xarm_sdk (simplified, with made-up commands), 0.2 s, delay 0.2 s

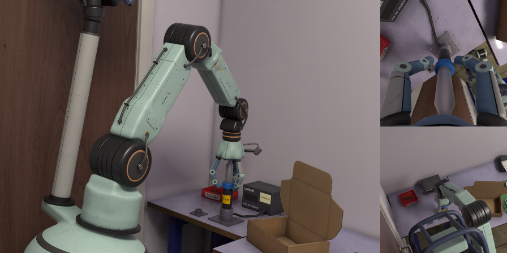R 449 170 124, 1 0 -100, -84 -54 -1, 47, tips 0 -31 147, 28 16 147, -27 16 147. Base. Camera -690 -1282 633, 55 82 -17, 83 -55 6
arm.set_servo_cartesian([449.2, 169.8, 124.0, -179.6, -0.2, -57.4])
arm.set_gripper_position(282)
arm.move_thumb(0.0, -31.0, 146.7)
arm.move_index(28.1, 16.3, 146.6)
arm.move_middle(-26.9, 16.1, 146.9)
base.move(0.0, 0.0, 0.0)

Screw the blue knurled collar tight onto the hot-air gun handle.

arm.set_servo_cartesian([449.1, 169.7, 122.8, -179.6, -0.2, -46.4])
arm.set_gripper_position(299)
arm.move_thumb(0.0, -33.2, 146.5)
arm.move_index(28.6, 17.0, 146.5)
arm.move_middle(-28.5, 16.9, 147.0)
base.move(0.0, 0.1, 0.0)
